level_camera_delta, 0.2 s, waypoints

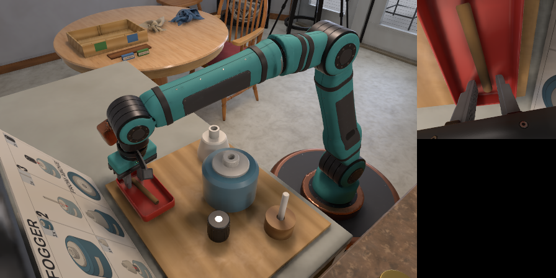R -201 604 566, -15 98 14, -71 0 -70, 29. Camera 635, 0 63 77, 100 1 0

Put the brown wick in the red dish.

R500499500500500500501
